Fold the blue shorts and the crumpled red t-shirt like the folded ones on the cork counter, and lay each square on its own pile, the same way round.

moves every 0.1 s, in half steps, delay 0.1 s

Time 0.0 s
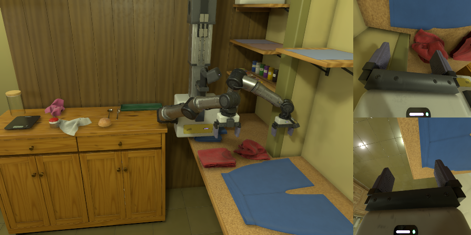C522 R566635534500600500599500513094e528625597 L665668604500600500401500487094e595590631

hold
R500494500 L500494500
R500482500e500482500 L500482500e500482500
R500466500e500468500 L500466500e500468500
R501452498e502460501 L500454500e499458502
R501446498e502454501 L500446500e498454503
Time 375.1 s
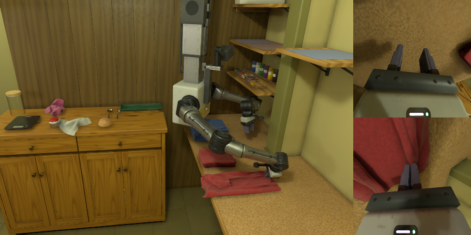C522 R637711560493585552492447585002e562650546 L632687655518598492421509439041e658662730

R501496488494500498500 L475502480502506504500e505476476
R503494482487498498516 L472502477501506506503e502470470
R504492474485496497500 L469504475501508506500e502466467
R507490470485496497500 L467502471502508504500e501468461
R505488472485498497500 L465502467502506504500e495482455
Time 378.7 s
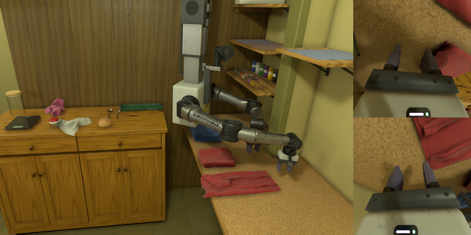C522 R654697554493600504401492507046e577638555 L625694598500600498407500464050e641653678

R508498506497466500500 L518504471500504500500
R506500505497466500500 L516504474
R508500503498466499500 L512502479500502500500
R506500502498468499500 L508500486
R502500501498480499500 L505500494500502500500
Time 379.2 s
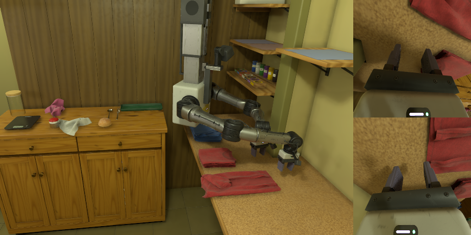C522 R656697555493600499403493475049e579639556 L629695591500600500406500466050e636652672

hold
R500500500
hold
hold
hold
B500500495
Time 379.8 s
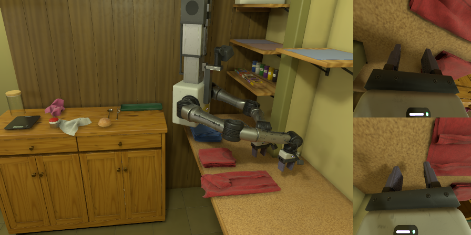C522 R657697555493600498406493467049e579639556 L630695590500600500406500467050e635651671

B499500481
B499500463
L495500497 B500500450
B500500445
B500500450
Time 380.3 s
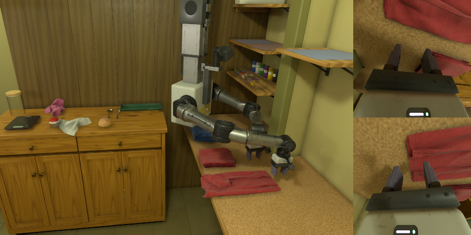C522 R640697542493600499403493478049e566639553 L618695579500600500402500478050e633652662

B500500463
B500500482
hold
hold
hold
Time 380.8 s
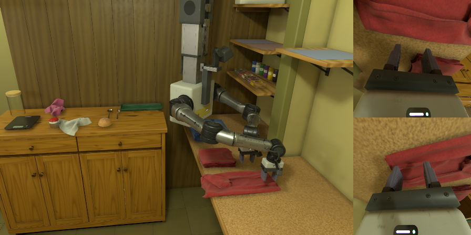C522 R627697533493600500401493487049e550639550 L608695572500600500401500487050e630651650

hold
R506504502 L513504499499500502500
R515508503499500502500 L528508498499500504500
R524510505 L541512498
R526510504500500503500 L547512497499500504500
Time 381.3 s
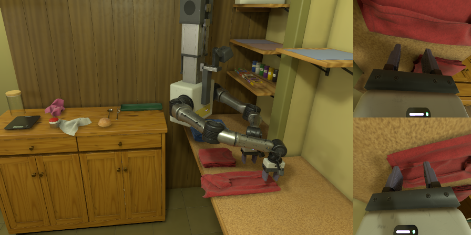C522 R629698534493600499401492487049e553639551 L612697572498600500401498487050e631652651

R528512505 L552514496499500504500
R530514507499500502500 L557516496499500504500
R531514505499500502500 L557518496499500504500
R531514505 L556518498499500504500
R530516507499500502500 L554518497499500504500
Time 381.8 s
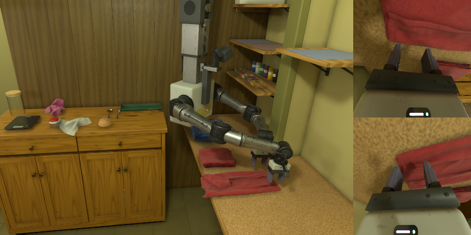C522 R637701535491600499401491487049e563642557 L626701571494600499401494487050e632654653

R528516505 L550518496499500504500
R526518504499500502500 L542518496499500504500
R520518502 L537518497
R515518503499500502500 L527520497498500503500
R509518501498500503500 L516520499499500504500
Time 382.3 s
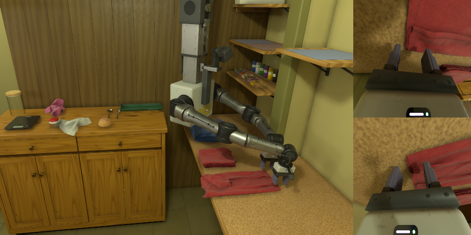C522 R643706536489599499401489487049e573647567 L638706570490599499401490487050e630655651

R503522502 L507522500
R500524500 L503526500
R500526500 L500528500
R500528500 L498526499
R500524500 L500522500
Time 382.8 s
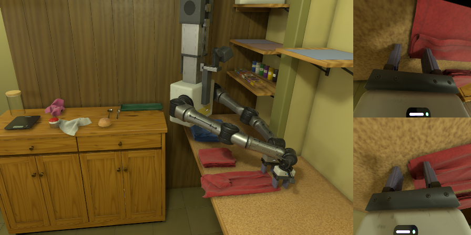C522 R644712536488599498402488487049e577651572 L640713570488599499402488487050e627657650

R500516500 L498516499
hold
R500508500500500500494 L500508500499500502494
R498508499 L498508499
R496506499499500504489 L496508499499500504489
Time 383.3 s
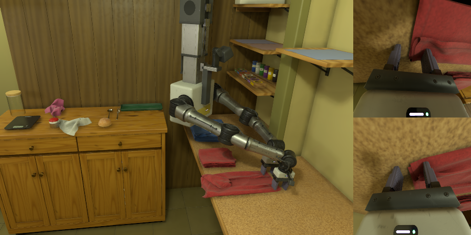C522 R644714536488599499402488487049e578653573 L640714570488599499402488487049e626658650

R493506500 L494508498
R488506499498500506492 L484506498498502506492
R486506499498500506500 L481506499498502506500
R487506501500502507494 L486506499500502507495
R486506499500500507500 L486506499499500509500
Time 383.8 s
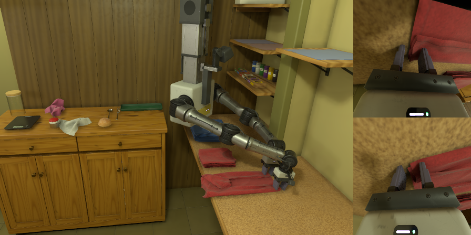C522 R644714536485599498402485487029e579653574 L640715570486599498402486487030e626659650

R486506499500500507495 L483506500499500509494
R486506499500500507500 L483508500499500509500
R487506501500500507493 L484506501499500509493
R486506499 L483506500
R486506499499500502491 L486506499500500503491
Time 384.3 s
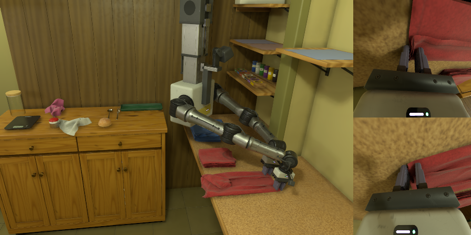C522 R642714536480598498403480487017e581654577 L638714570480598497403480487018e625659649

R484504498499500502500 L483504500
R484502498 L483502500
hold
hold
R494504501
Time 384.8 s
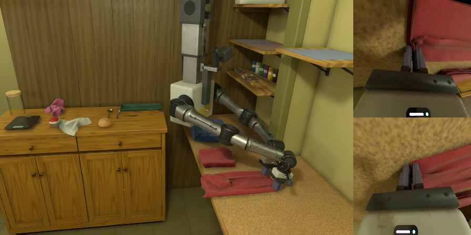C522 R640714536479598497403479487007e577653572 L635714569480598497403480487008e625659650

R494504501500500500495
hold
hold
hold
hold
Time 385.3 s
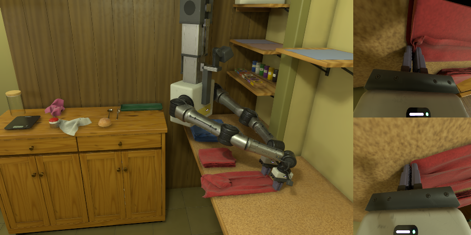C522 R640714536479598497403479487004e576653571 L635714569480598497403480487008e625659650

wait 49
R496502499 L494500501501500498500
R493498500501500496500 L490496500499500494500
R487490498501500491500 L486490499499502492495
R482482497501502488500e451472448 L484484498499502492500e519490508
R481476496501502488500 L482476497499500492500
R481474496501500491500 L484474498500500490500
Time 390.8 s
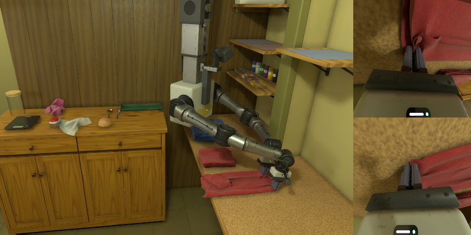C522 R637712535484599498402484488004e570649564 L633712569485599497402485488007e628659651

R484476498501500491500 L484478498500500490500
R487480498503500490500 L487482498499500492500
R491488499 L494488498499500494500
R497496500
hold
